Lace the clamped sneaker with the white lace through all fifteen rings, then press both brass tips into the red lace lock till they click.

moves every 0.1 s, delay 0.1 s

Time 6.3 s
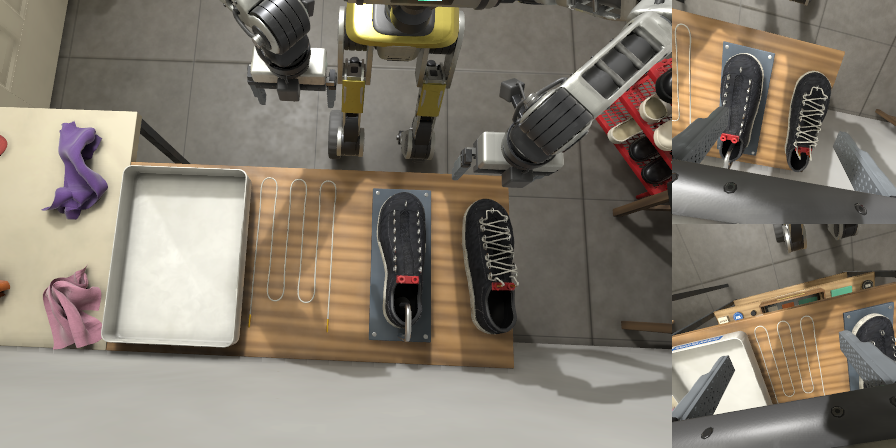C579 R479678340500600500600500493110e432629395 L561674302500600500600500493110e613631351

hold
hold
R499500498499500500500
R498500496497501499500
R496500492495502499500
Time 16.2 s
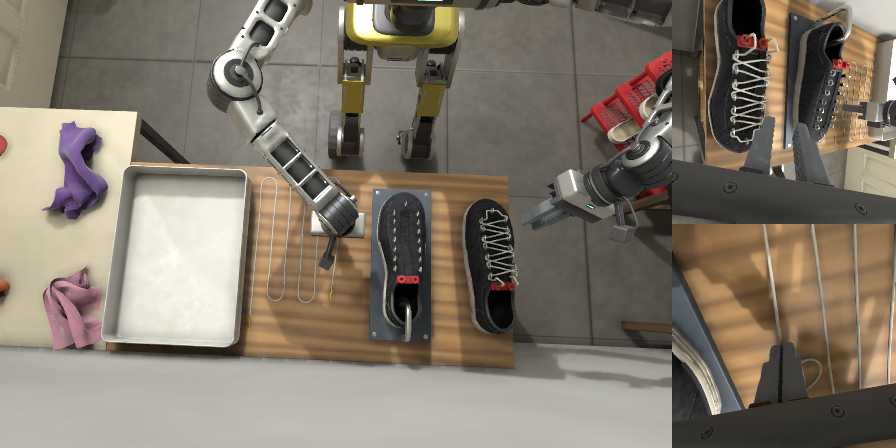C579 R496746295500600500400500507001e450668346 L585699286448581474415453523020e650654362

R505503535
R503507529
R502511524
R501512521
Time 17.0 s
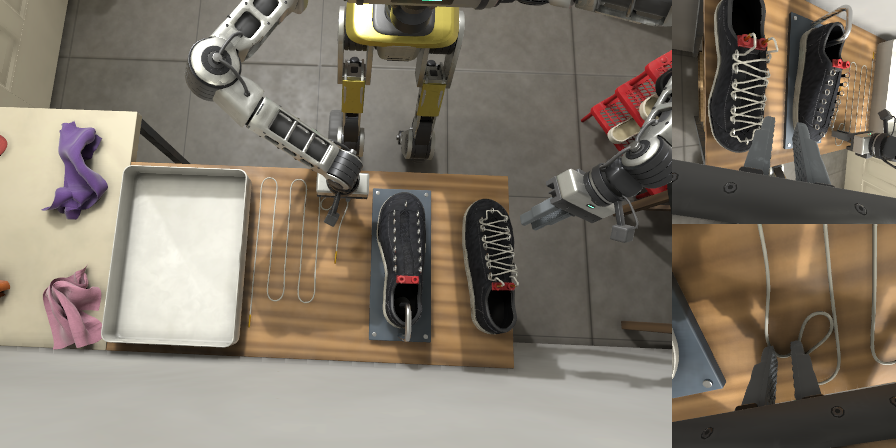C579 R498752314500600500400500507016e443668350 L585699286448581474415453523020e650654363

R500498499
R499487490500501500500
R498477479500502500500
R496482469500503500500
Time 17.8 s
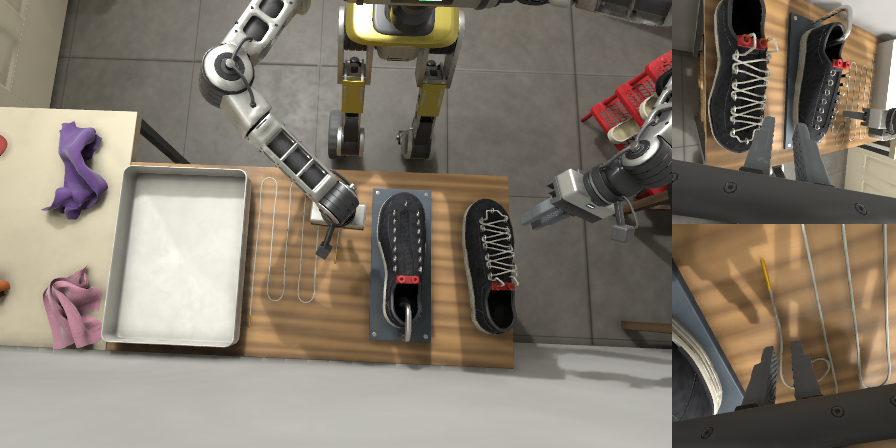C579 R495744291500600501401500516016e451669345 L585699286448581474415453523020e650654363

R496498468499504500500
R498499481
hold
hold
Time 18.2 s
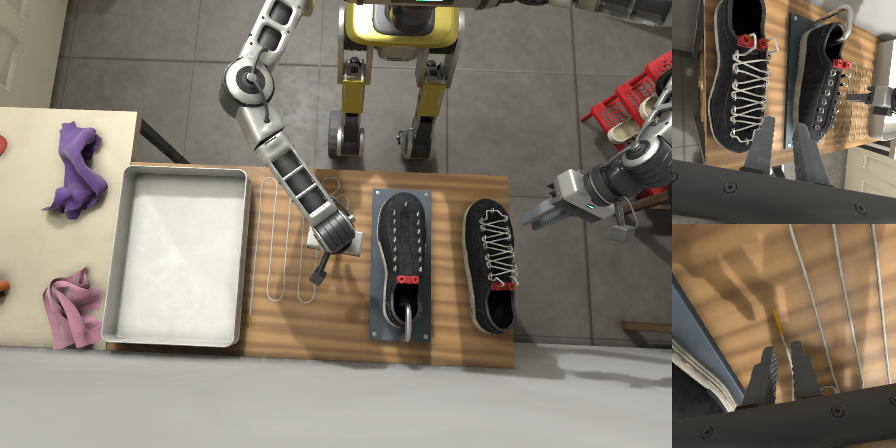C579 R494743283500600500402500520016e457672342 L585699286448581474415453523020e650654363

hold
R500513499500497500500
R501525498500494500500
R502526499500495500500
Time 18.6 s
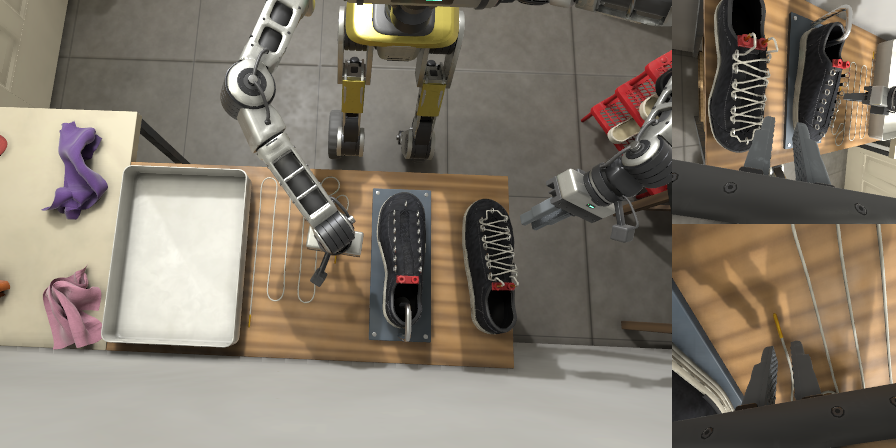C579 R494748282500600500401500515016e458675342 L585699286448581474415453523020e650654363

R501518499
R500509500
R500503500
R500503500500500500484
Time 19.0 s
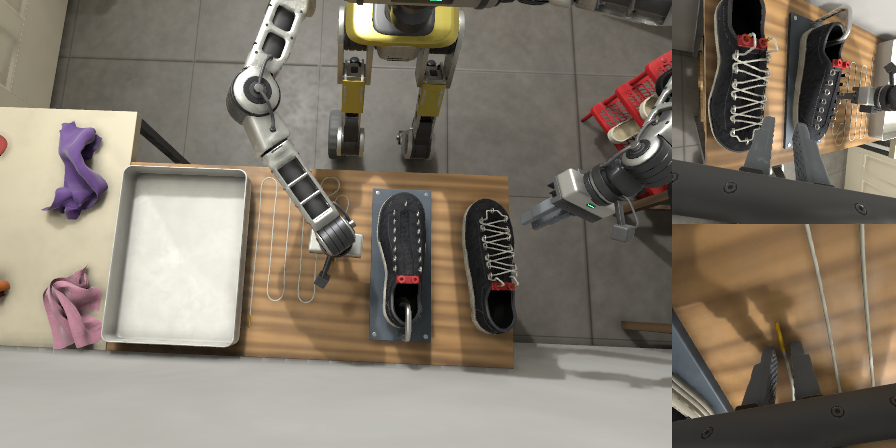C579 R494753282500600500401500513016e459677341 L585699286448581474415453523020e650654363

hold
hold
hold
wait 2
R500486501e499487501
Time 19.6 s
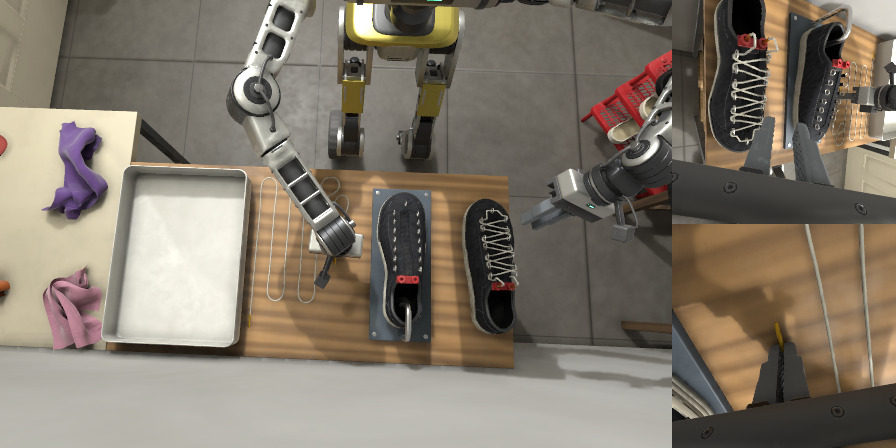C579 R494753282500600500401500513003e459677341 L585699286448581474415453523020e650654362

R501469502500499500500e497480502
R504462506499490501500e494479504
R508467512498480503500e494479505
R512472516497471504500e494479506
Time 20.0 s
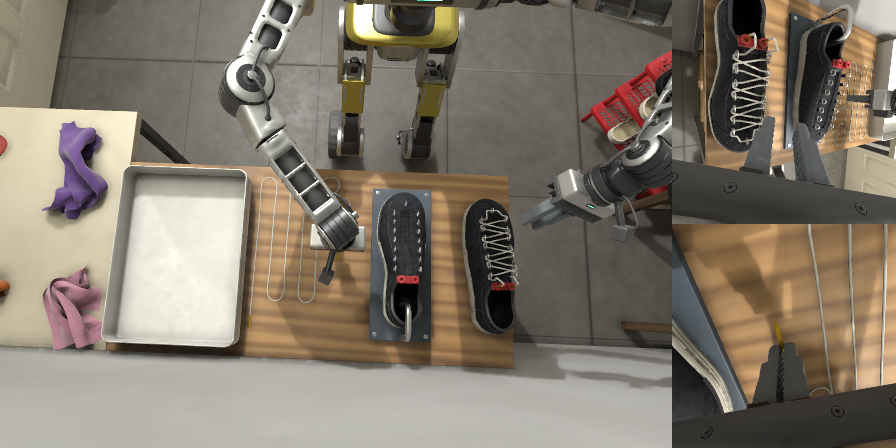C579 R496739285498600498400498498003e456668343 L585699286448581474415453523020e650654363

R514476520497465504500
R515477520497462504500
R515477519497462504500
R516477519497462504500
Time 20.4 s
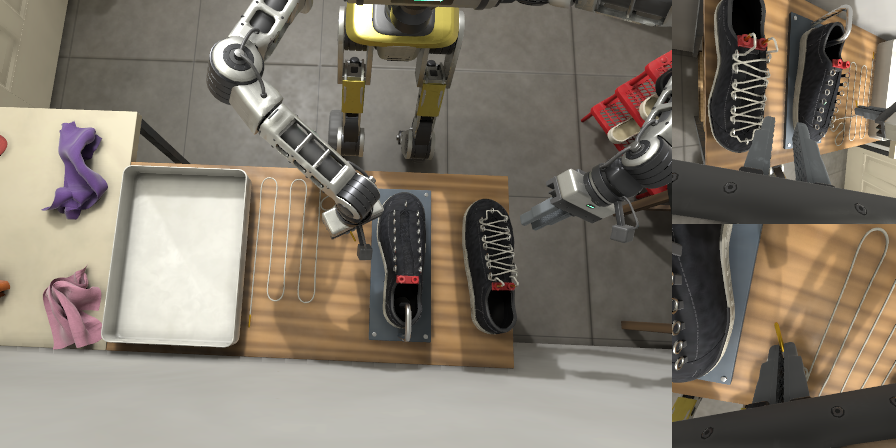C579 R503728293495599491417490445003e453661346 L585699286448581474415453523020e650654363

R517477518497462504500
R518476517497462504500
R518477517497463504500e500486505
R517481514496464504500e501488504
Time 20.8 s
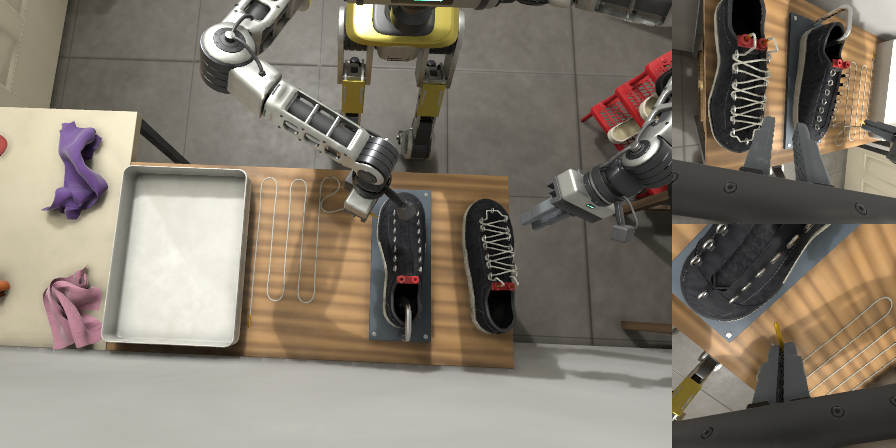C579 R511718301496598483462483409003e453655349 L585699286448581474415453523020e650654362

R516489511497466504500e501494502
R512507504498479502500
R507525497
R503533494
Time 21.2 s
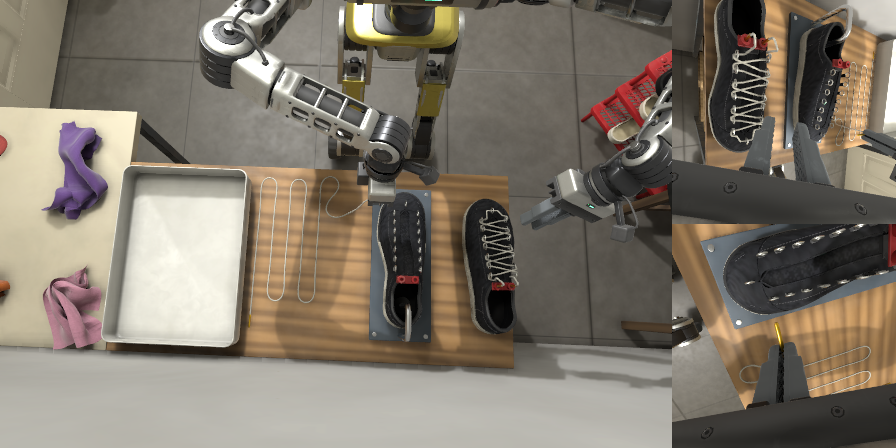C579 R516720303499598478493478403003e454656348 L585699286448581474415453523020e650654362

R502532493
R503525495500500500500
R502517497
R501508498
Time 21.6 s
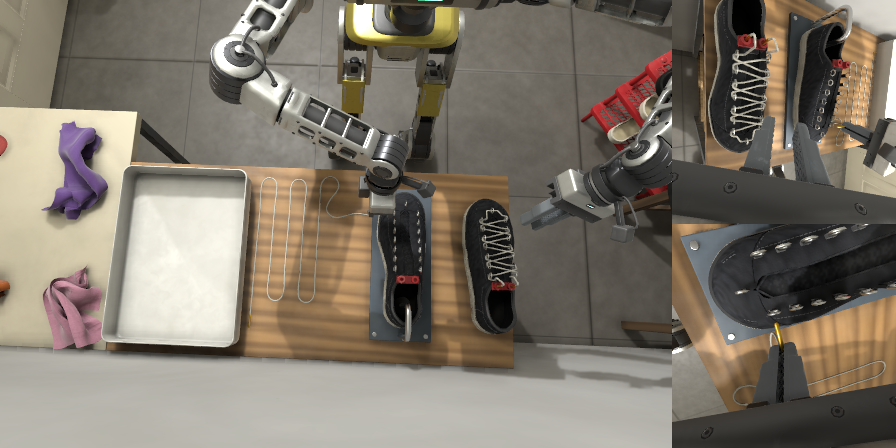C579 R517731300499598479493479403003e456661345 L585699286448581474415453523020e650654363

hold
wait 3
R501501500
R502502500
R507502500
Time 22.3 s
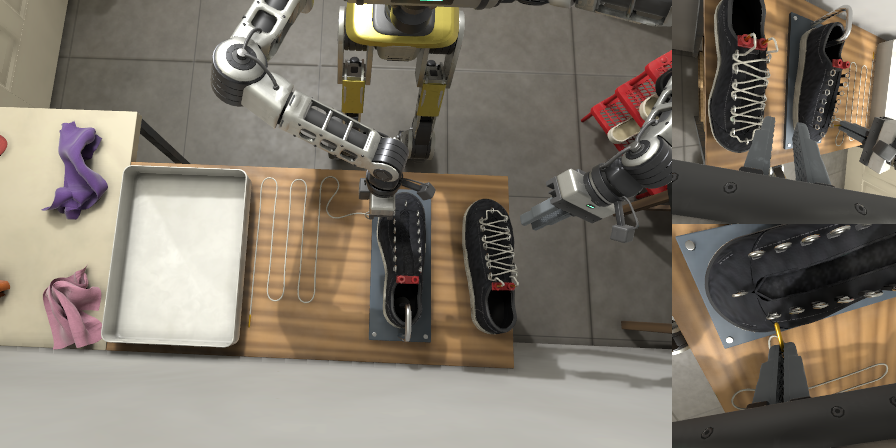C579 R517732300499598479493479403003e456662345 L585699286448581474415453523020e650654363

R512501500
R514501500
R513502499
R508501499
